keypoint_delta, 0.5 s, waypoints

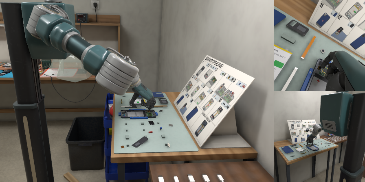R 33 429 967, -15 98 13, 99 14 5, 39, tips 15 10 114, 15 84 115, 7 43 74, -10 40 66, -22 39 60. Base. Camera 1306, 1 33 94, 100 -2 0

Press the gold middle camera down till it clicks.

R500513501495499501504500500t500501499i500500500m500500499r500500500l500500500 B500500500
